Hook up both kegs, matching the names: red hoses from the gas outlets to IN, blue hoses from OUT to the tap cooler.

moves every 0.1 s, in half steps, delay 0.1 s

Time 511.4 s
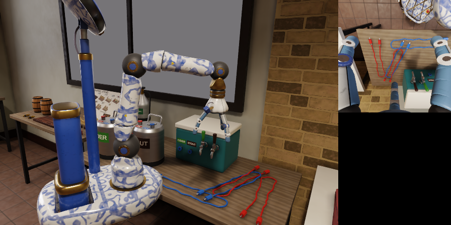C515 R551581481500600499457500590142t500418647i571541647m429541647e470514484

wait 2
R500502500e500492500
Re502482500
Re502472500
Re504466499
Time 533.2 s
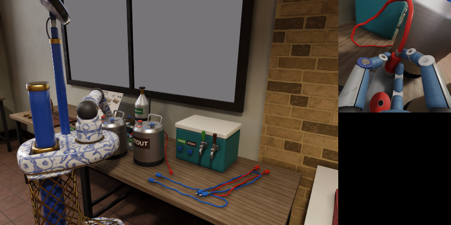C515 R445650668587517454452516414022t500484649i521507648m493517645e379576648

R500488500475500517500
R502488500480500514500
hold
R500492500
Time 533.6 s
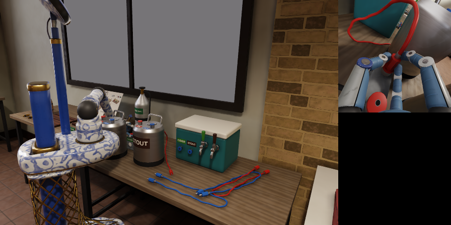C515 R445649668586519452451501413021t500484649i517510648m488516647e381574648

hold
Rt500499498i498498499m499490499
Rt500492497i503501498m495497499
R500494500500502500500t500486497i509504498m488499499
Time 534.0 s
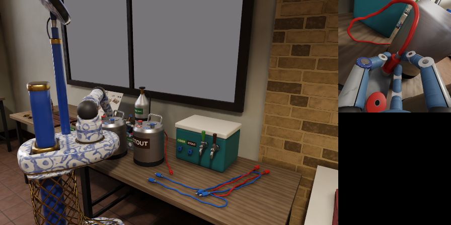C515 R445649668586519452451501413023t500482648i516510648m486516647e381573648

R498498500500504500500t500485497i513506498m486500498
R498502500500506500500t500491500i510505500m487499499
R498502498500506500500t500498501i504502501m489497499
R498500498500506500500t500502501i500500501m491497500
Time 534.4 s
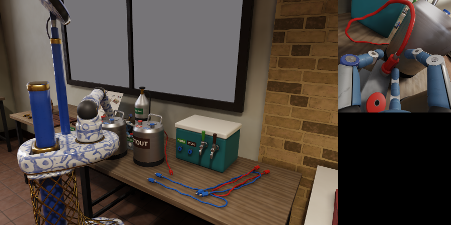C515 R444648668584519449448501414047t500467645i527515646m475516645e382574649

R498500498500506500500t500502501
R498500498500504500500m494497501
R498500498500504500500
R496498501500506500500m497498502
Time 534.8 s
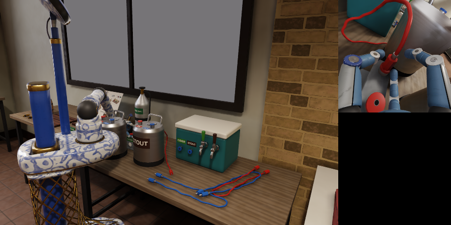C515 R444648667582519446445501416047t500470647i527515646m470515645e383574649

R493494503
R487488507500504500500m501498501
R480474514m505500500
R476458521m506502500
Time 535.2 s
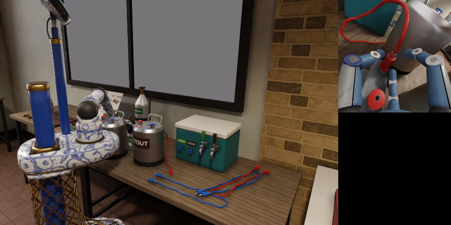C515 R442646668580519443442501418048t500470647i526515646m468513647e383575649

R480434524
R488412523
R496396519
R500384518e493430483
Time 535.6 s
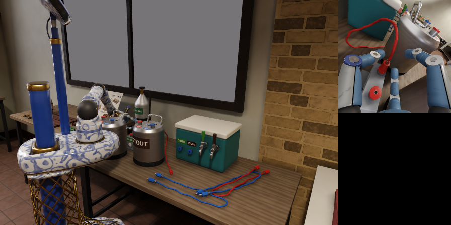C515 R438631673580519444442501418045t500470647i526515646m473515647e382567648

R505378515500500500500
R506380509504500501500
R506400480524504506500
R502426449545510512500
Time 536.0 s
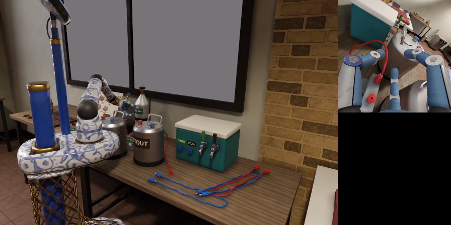C515 R439606676580522444442503418045t500470647i526515646m473515647e381551643

R500446429558512517500
R500460425563512520500
R499466423565514520500
R499468421565514520500
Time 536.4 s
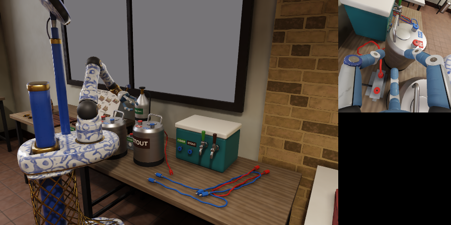C515 R439596662572553455435528429045t500470647i526515646m473515647e385522626

R501470420563514520500
R501470422563512520500
R502472426559512519500
R501476433552512518500
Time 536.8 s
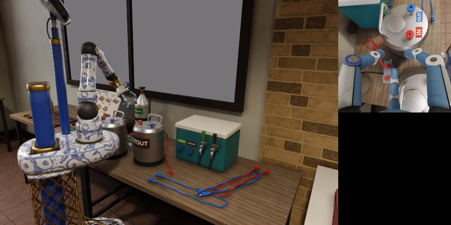C515 R438591646559578481425546453045t500470647i526515646m473515647e390501594

R500482447542508514500
R498486460533506510500
R500492478518504507500
hold
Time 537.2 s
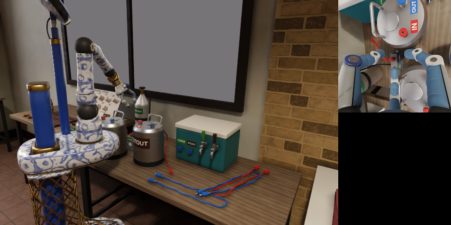C515 R438588636551586502418550471045t500470647i526515646m473515647e393496566

hold
hold
hold
R500500500 B500495500
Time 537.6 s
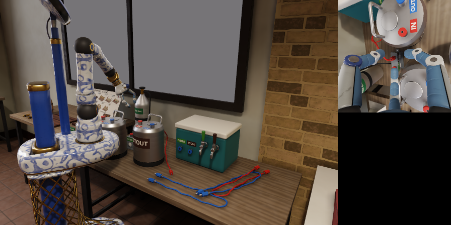C515 R438588635551586502417549472045t500470647i526515646m473515647e394496564

B500487500
B501477500
B501467500
B501459500
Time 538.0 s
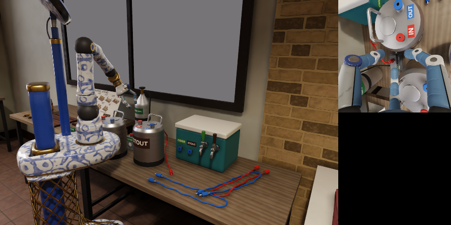C515 R441588630551586501417549472045t500470647i526515646m473515647e396496559

B501453500
B501448500
B501445500
B501442500
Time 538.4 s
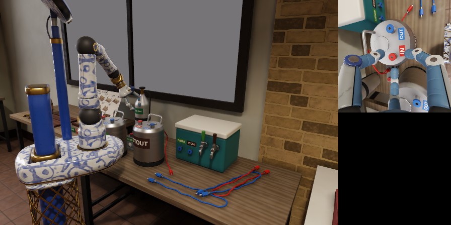C515 R450588612551586502417549472045t500470647i526515646m473515647e405496542

B501443500
B501444499
B502446499
B502451500
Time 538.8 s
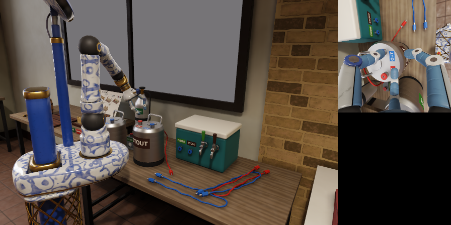C515 R461588590551586502417549472045t500470647i526515646m473515647e415496521

B501458500
B500466500
B500475500
B501484500
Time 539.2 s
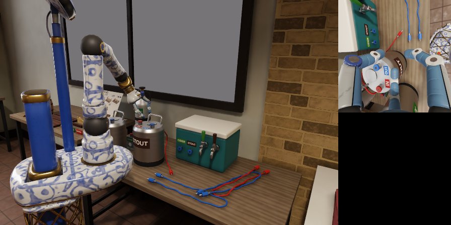C515 R469588575551586502417549472045t500470647i526515646m473515647e424496505

B501493500
hold
hold
hold
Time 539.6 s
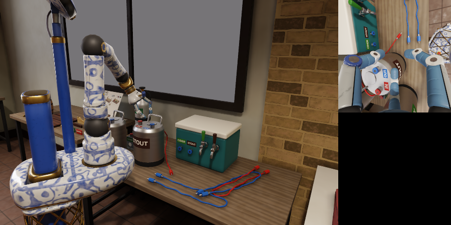C515 R470588573551586502417549472045t500470647i526515646m473515647e426496501

hold
R500518500494490501500
R502538502487476505500
R513550502479460506500
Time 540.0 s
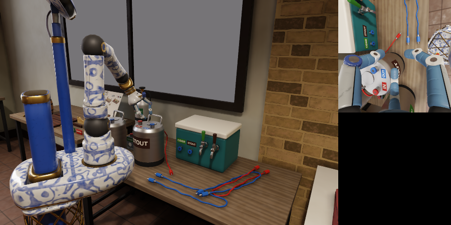C515 R470591573550587501419547467045t500470647i526515646m473515647e426496502

R523554504473446507500
R538564505471440508500
R550576507473438507500
R560584505477438507500
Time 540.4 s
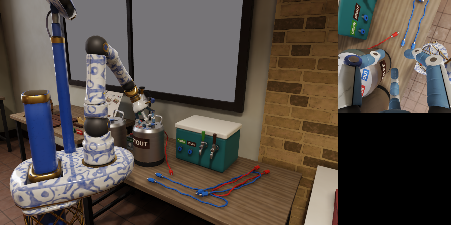C515 R476604573544590502437533430045t500470647i526515646m473515647e426497511

R564588506478436504500
R566590505478436504500
R569590507478436504500
R566588505478434504500
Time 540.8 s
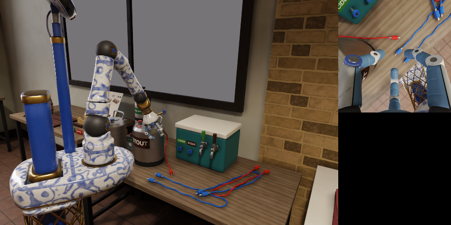C515 R489623575538592505475515405045t500470647i526515646m473515647e432501529

R560584505478434504500
R554576508480436504500
R551568509481436506500
R544562508479436506500
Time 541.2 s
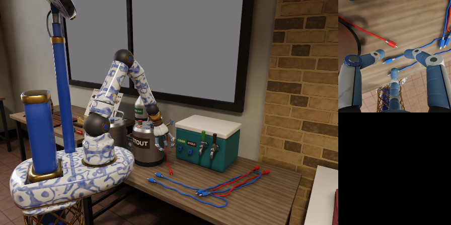C515 R501640576532595506521499402045t500470647i526515646m473515647e448510542

R540554506479436506500
R530546508479436508500
R526538507480436510500
R518530509482436512500
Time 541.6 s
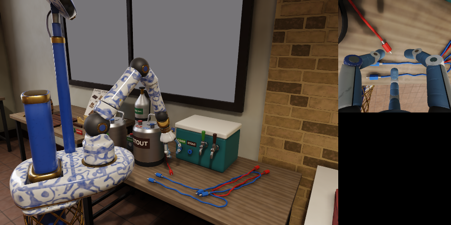C515 R508651578524597503563487424045t500470647i526515646m473515647e467520542

R512522508482436512500
R509518506482436514500e552538476
R510518508485434515500
R508518509487434515500
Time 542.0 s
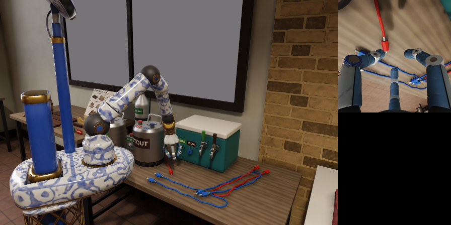C515 R511656579514599499592487463045t500470647i526515646m473515647e481528536

R505518505489434514500
R503518504492438514500
R502518502494444513500
R502522500498456511500
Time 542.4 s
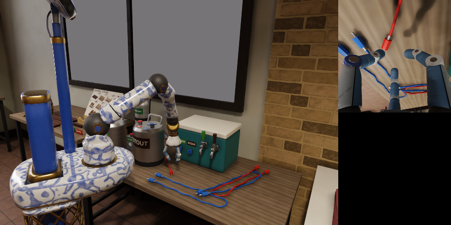C515 R512660581504600495600496509045t500470647i526515646m473515647e490537531

R502526500499468506500e516526499
R500518500499484504500
hold
R498500498500500500500
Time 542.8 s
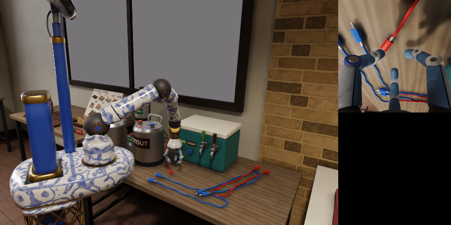C515 R512664581501600494596501528045t500470647i526515646m473515647e494543530

hold
hold
R500500500
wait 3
R498500500
hold
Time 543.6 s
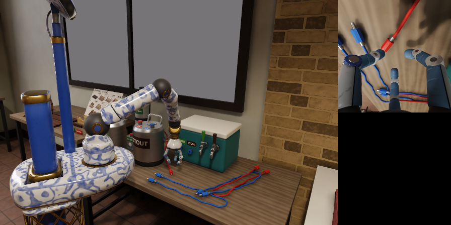C515 R512664580501600495596501528045t500470647i526515646m473515647e494543530

R500500500
hold
Rt500485500i489494500m512494500
hold
hold
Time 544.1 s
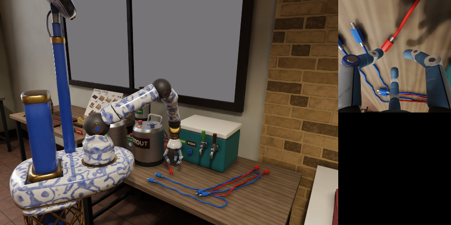C515 R512664580501600494596501528043t500462647i522512647m478513647e494543530

hold
Ri498499500
hold
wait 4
R498532500500498500500
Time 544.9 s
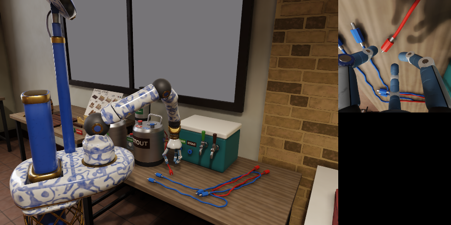C515 R512664580501600494596501528038t500455647i515509647m485509647e494543530

R496562501500496500500
R498570500
R500558500500498498500
R500542500
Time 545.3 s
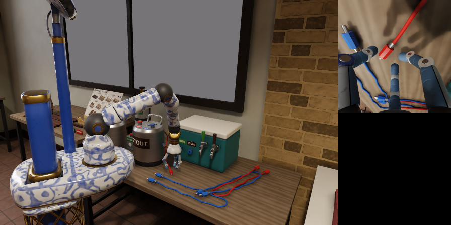C515 R511674581501600494596501530038t500455647i515509647m485509647e496550533

R500524500
R500512498
hold
hold
